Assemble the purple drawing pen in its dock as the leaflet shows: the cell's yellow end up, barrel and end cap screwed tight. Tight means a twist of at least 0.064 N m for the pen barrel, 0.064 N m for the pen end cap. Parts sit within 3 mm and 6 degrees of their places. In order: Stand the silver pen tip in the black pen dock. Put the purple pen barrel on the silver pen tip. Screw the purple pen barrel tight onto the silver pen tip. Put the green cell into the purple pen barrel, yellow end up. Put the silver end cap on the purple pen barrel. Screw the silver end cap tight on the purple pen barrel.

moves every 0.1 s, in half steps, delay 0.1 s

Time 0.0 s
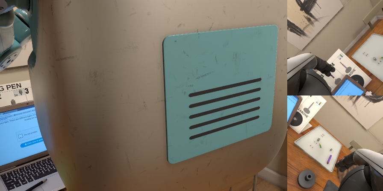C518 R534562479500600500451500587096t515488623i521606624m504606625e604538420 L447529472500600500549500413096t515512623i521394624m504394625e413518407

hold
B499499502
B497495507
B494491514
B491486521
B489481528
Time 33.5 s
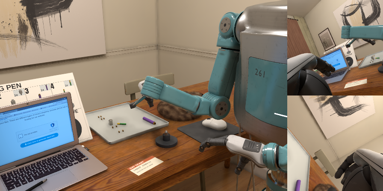C518 R499594529516583554476450583013t518527606i517566608m506544574e562593503 L548604424460574554578558478096t515512623i521394624m504394625e641569348

R496512540480546534500e473488474
R499520537479548532500e473486476
R501526537481548532500e472484480
R503534534483550529500e475484484
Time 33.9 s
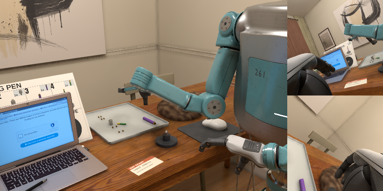C518 R498597537509593535518463591013t518527606i517566608m506544574e556591497 L548604424460574554578558478096t515512623i521394624m504394625e641569348

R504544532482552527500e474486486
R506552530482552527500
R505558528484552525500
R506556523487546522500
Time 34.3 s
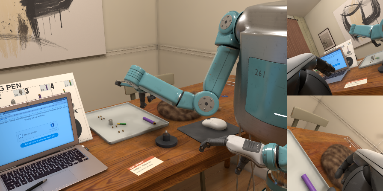C518 R498606543500598521557483580013t518527606i517566608m506544574e550588495 L548604424460574554578558478096t515512623i521394624m504394625e641569348

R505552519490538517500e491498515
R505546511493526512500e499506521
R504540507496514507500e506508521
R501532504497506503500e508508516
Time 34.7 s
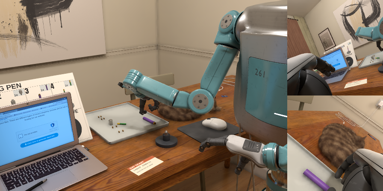C518 R499618547492599514579498561013t518527606i517566608m506544574e548587497 L548604424460574554578558478096t515512623i521394624m504394625e641569348

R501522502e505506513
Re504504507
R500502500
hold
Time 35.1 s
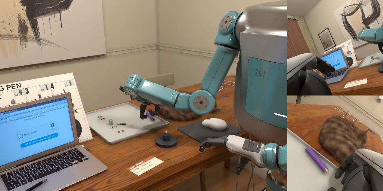C518 R499623548491599513581499559013t518527606i517566608m506544574e549589500 L548604424460574554578558478096t515512623i521394624m504394625e641569348

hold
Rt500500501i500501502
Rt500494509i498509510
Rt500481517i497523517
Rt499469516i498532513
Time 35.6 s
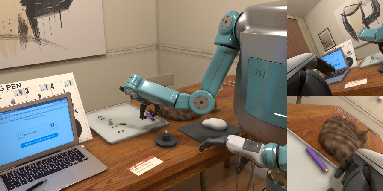C518 R499623548491599513580500559018t518524611i516572615m506544574e549589500 L548604424460574554578558478096t515512623i521394624m504394625e641569348

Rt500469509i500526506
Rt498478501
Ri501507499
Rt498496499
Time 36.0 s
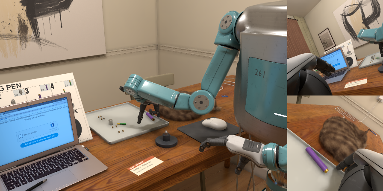C518 R499623548491599513580500559068t517491624i515603625m506544574e549589500 L548604424460574554578558478096t515512623i521394624m504394625e641569348

hold
Rt499499500
hold
R499498504500504500500t500505501i500495501
R500492515501510502500t500511501i500489501
R503486526502518501500t500513501i500487501e477488500
R505482534502528501500t500512501e464480495
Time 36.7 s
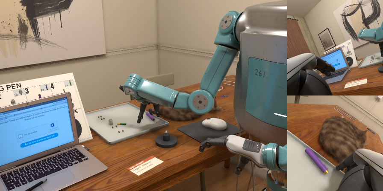C518 R499622549491599513582500557065t515491624i516599626m506544574e548588500 L548604424460574554578558478096t515512623i521394624m504394625e641569348

R506484531501530502500i500491499e462478496
R509490525500524500500i499489500e468480498
R508494516499518498500t500501498i500489500e477484500
R506496509499512498500t500506499i500488500e485490500
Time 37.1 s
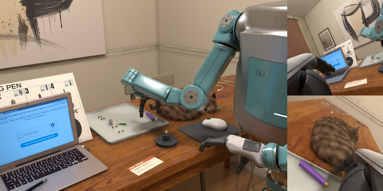C518 R500619555493599515592501540045t515504625i515585625m506544574e541584500 L548604424460574554578558478096t515512623i521394624m504394625e641569348

R505498503498508499500t500509500i500488500e491494498
Rt500510500i500488500
R500498500500500500500t500510500i500494500
Rt500509500i500495500
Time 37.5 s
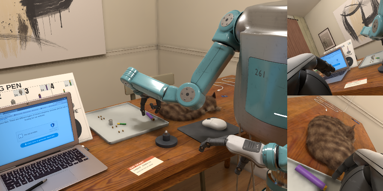C518 R502619556495599514594500534030t515512625i515571626m506544574e539582500 L548604424460574554578558478096t515512623i521394624m504394625e641569348

Rt500510500i500498500
Rt500504500
Rt500505499i500494499m500500499
R501502502i500499500m499500500
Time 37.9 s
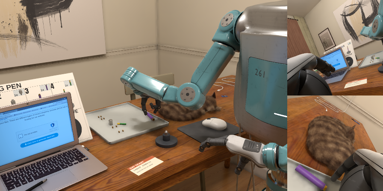C518 R501618556495599515594500534018t515522625i515567626m506544574e539582500 L548604424460574554578558478096t515512623i521394624m504394625e641569348

R500506508t500504499i500497499m499500500
R500510515t500510498i501492497m500500498e494496502
R501514518t500502500i500502500m500500501e491494498
R501516518t500501500i500499500m501500500e492494500
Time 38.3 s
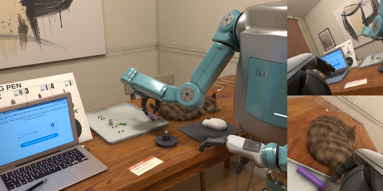C518 R502620558495599515594500534011t516527624i516562624m506544574e538582500 L548604424460574554578558478096t515512623i521394624m504394625e641569348

R502520516t500497502i499507502m500500501e494496502
R503522510e496496499
R501520504e497496495
R498516501e497496495
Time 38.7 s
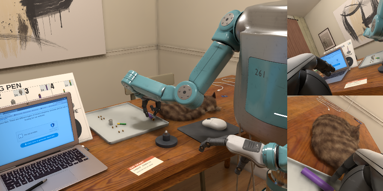C518 R502624561495599515594500534012t515527625i516565625m506544574e537581500 L548604424460574554578558478096t515512623i521394624m504394625e641569348

R498512501500502500500e495496497
R498510499500506500500
R496508499500510500500
R493506498500512500500
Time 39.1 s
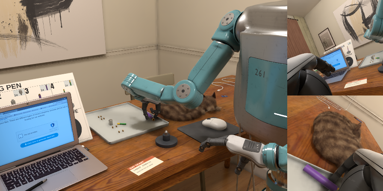C518 R501627561495599515595500532013t515527625i515566626m506544574e536580500 L549604424460574554578558478096t515512623i521394624m504394625e641569348

R495504497500510500500
R498502499
R498502501500502500500t500500499
hold
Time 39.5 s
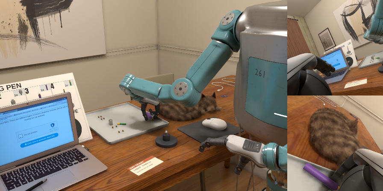C518 R501627561496599515597500526012t515528625i515566626m506544574e534579501 L549604424460574554578558478096t515512623i521394624m504394625e641569348

hold
Rt500504500i500495500
Ri500494500
Ri500494500
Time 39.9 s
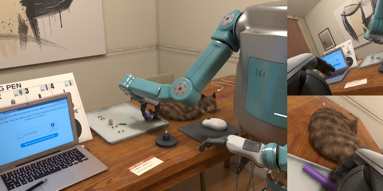C518 R500627561496599515597500526012t515528624i515566626m506544574e534579501 L549604424460574554578558478096t515512623i521394624m504394625e641569348

Rt500504500i501493499
Rt500504500i501493499
Ri501493500
Rt500503499i500496499
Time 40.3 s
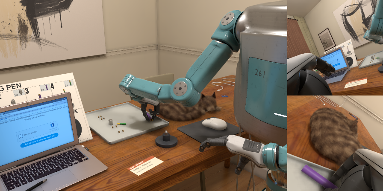C518 R500627561496599515597500526004t515533624i516559626m506544574e534579501 L548604424460574554578558478096t515512623i521394624m504394625e641569348

Rt501511496i502489495m500500498
Rt502518493i503483492m500500497
Rt502519493i503483492m500500497
Rt502519493i503483493m500500497
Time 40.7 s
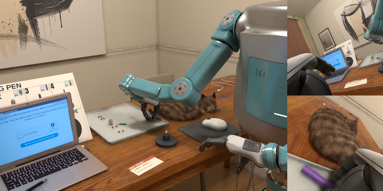C518 R500628561496599515597500526002t515533624i516557625m506544572e534579501 L548604424460574554578558478096t515512623i521394624m504394625e641569348

R500496500m500500497
R498490499m500500497
R496484499m500500497
R496480499e491490490
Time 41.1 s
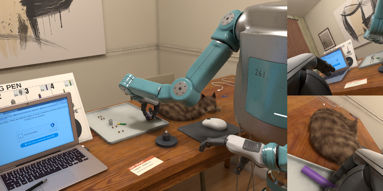C518 R500627561496599515597500526001t516534624i516557625m506544569e533579501 L548604424460574554578558478096t515512623i521394624m504394625e641569348

R496476499m500500497e488484485
R497478497e488486487
R498486499
Rm500500497
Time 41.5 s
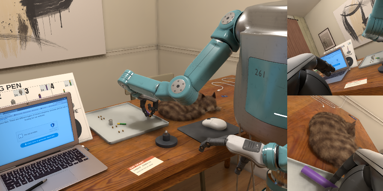C518 R499622561496599515597500526001t516534624i516557625m506544566e531576499 L548604424460574554578558478096t515512623i521394624m504394625e641569348

hold
hold
R500484500e496492491
R501470498502496499500e494490485
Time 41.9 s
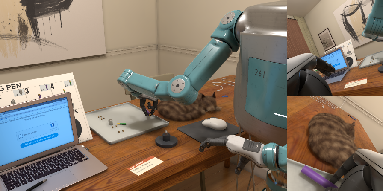C518 R499622560496599515597500526002t516534624i516557625m506544563e531576498 L548604424460574554578558478096t515512623i521394624m504394625e641569348

R503466487509484494500e513504478
R506470476513472488500e540528479
R507476465518460483500e565548487
R510482458522452480500e581556500
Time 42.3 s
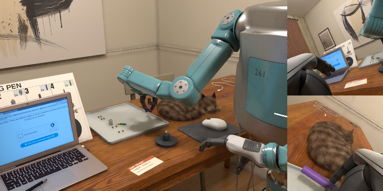C518 R500615558498598520593494536001t516534624i516557625m506544563e534577494 L548604424460574554578558478096t515512623i521394624m504394625e641569348

R511486456523448477500e586556513
R511488456523448475500e582550522
R511488456522448474500e572538523
R509488456523450471500e565528518
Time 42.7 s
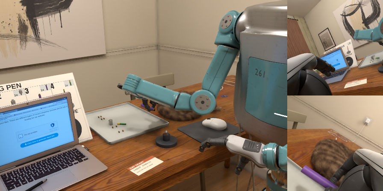C518 R502611550503593536571473564001t516534624i516557625m506544563e551589496 L549604424460574554578558478096t515512623i521394624m504394625e641569348

R510488458523452469500e558522518
R510488460521452468500e554520523
R510488460520454466500e548516527
R510490460522456465500e543512530
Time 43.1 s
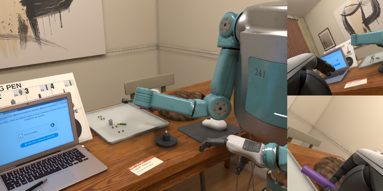C518 R505608541506584553536448578001t516534624i516557625m506544563e564594501 L548604424460574554578558478096t515512623i521394624m504394625e641569348

R508490461521456463500e538510535
R509490463521456463500e536510534
R511490462523458461500e538508527
R513490462523458461500
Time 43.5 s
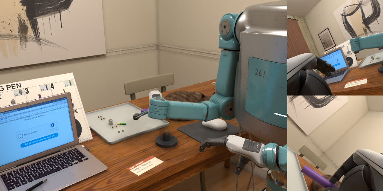C518 R507605533507573568494432573001t516534624i516557625m506544563e573596508 L548604424460574554578558478096t515512623i521394624m504394625e641569348

R511490462523460461500
R511492462525460460500
R511492462525460460500
R513490463525460460500
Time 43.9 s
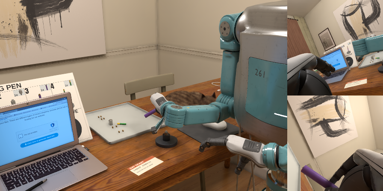C518 R509602526503558582453429552001t516534624i516557625m506544563e581597512 L548604424460574554578558478096t515512623i521394624m504394625e641569348

R513490463525462460500
R513490463527462460500
R513490463527460460500
R513490463527460462500e529494538
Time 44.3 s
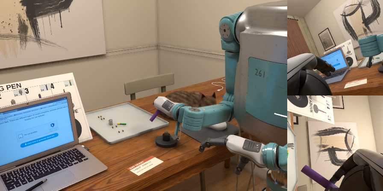C518 R511600518492542591423440521001t516534624i516557625m506544563e589597517 L548604424460574554578558478096t515512623i521394624m504394625e641569347

R513490463525460462500e519492542
R514490465525460462500e503492553
R514490465527460462500e495492553
R514492465528460464500e494492547
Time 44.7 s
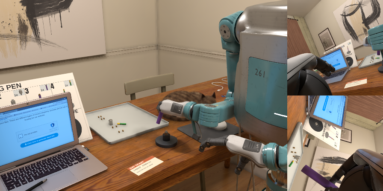C518 R514597510474528592408464485001t516534624i516557625m506544563e593595526 L548604424460574554578558478096t515512623i521394624m504394625e641569348

R513494470523466469500e499492535
R510500477518472475500
R506512484513480480500
R504520491509488487500
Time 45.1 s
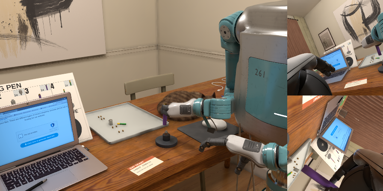C518 R516595503456520588410491458001t516534624i516557625m506544563e592593534 L548604424460574554578558478096t515512623i521394624m504394625e641569348

R503522495505494495500
R501518498
R500510500
hold
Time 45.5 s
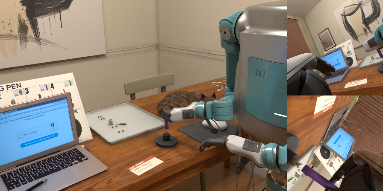C518 R516600502452519586412498452001t516534624i516557625m506544563e593593536 L548604424460574554578558478096t515512623i521394624m504394625e641569348

hold
hold
R500502500502500501500
R500502500505500503500
R498502501
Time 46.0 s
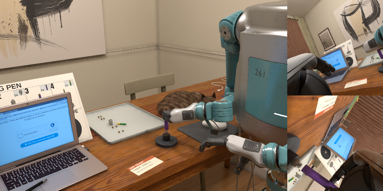C518 R516600502452519586412498452001t516534624i516557625m506544563e593593536 L548604424460574554578558478096t515512623i521394624m504394625e641569348

R498502501502500501500
R500506500
R500508500501500502500
R500508500
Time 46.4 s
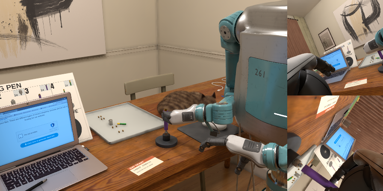C518 R516601502452516586412498452001t516534624i516557625m506544563e593593536 L548604424460574554578558478096t515512623i521394624m504394625e641569348

R500506500
R500506500
R500506500
hold
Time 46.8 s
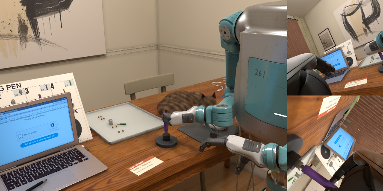C518 R516602502452516586412497452001t516534624i516557625m506544563e593593536 L548604424460574554578558478096t515512623i521394624m504394625e641569348

R500502500
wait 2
Rt502514495i502487495m500501500
Rt501505499i501496499m500501500
Rt500499500i500501500m500499500
Ri500501500m500499500
R500500500500498500500t500498500i500501500
R502500499t501498500i500502500
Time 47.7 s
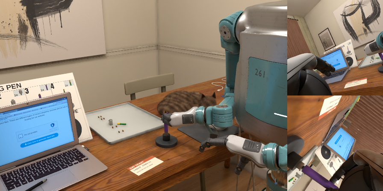C518 R516603502452516586412497452004t515533624i516559625m506544563e593593536 L548604424460574554578558478096t515512623i521394624m504394625e641569348

R506496490500500500500t500494500i499506500m500500502
R511490479t500492500i499509500
R509482463502494501500t500494500m500499506
R506478453505486505500
